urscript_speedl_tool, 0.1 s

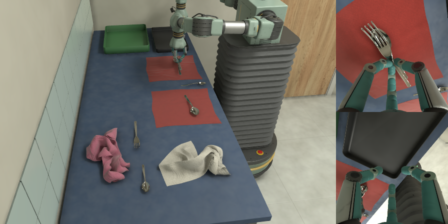R 80 756 1867, 0 100 -1, 99 1 13, 49, tips 0 -33 146, 28 16 146, -28 16 146. L 58 831 1604, 0 100 0, 99 0 13, 2, tips 0 13 147, 6 -4 146, -6 -4 146. Base. Camera 874, 0 61 80, 100 0 0

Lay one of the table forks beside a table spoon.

speedl(in_tool([0.000, 0.000, 0.000, 0.00, 0.00, 0.00]), a=5) # right
rq_move(166) # right
set_thumb([0.000, 0.000, 0.000]) # right
set_index([0.000, 0.000, 0.000]) # right
set_middle([0.000, 0.000, 0.000]) # right
speedl(in_tool([-0.013, -0.002, 0.033, 0.00, 0.00, 0.00]), a=5) # left
rq_move(255) # left
set_thumb([0.000, 0.000, 0.000]) # left
set_index([0.000, 0.000, 0.000]) # left
set_middle([0.000, 0.000, 0.000]) # left
set_base([0.000, 0.000, 0.00])
